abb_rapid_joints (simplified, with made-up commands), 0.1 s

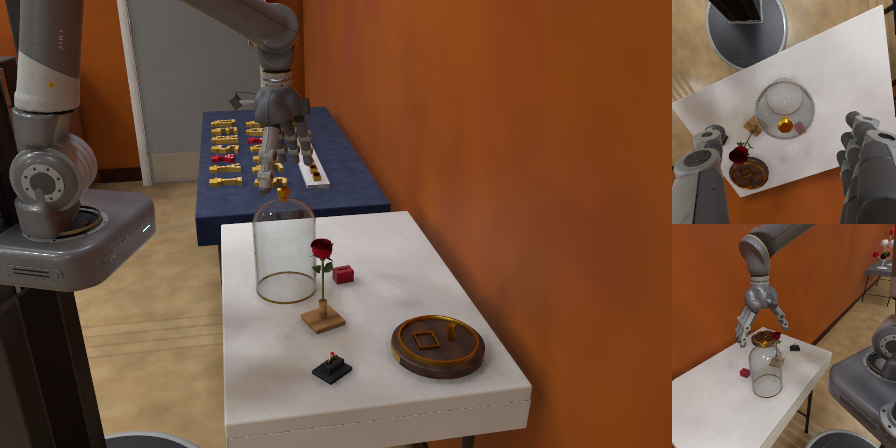R joints -16 5 22 116 -21 69 -66, 399 260 292, 0 0 -100, 7 100 0, 152, tips 0 -92 176, 30 90 178, 0 90 178, -30 90 178. Torso joints 769. Camera 754 -898 725, -18 89 -42, 98 20 0
MoveAbsJ [-16.3,4.8,22.1,116.5,-21.0,69.3,-65.9], v10, fine, tool0;
g_MoveTo 152.3;
Set_thumb [0.0,-92.4,176.0];
Set_index [30.3,90.2,178.2];
Set_middle [0.0,90.2,178.2];
Set_ring [-30.3,90.2,178.2];
Set_torso [768.7];

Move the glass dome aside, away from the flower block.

MoveAbsJ [-16.4,5.9,22.1,117.6,-20.7,66.6,-64.5], v60, fine, tool0;
Set_thumb [0.0,-92.3,176.1];
Set_index [30.3,90.1,178.2];
Set_middle [0.0,90.1,178.2];
Set_ring [-30.3,90.1,178.2];
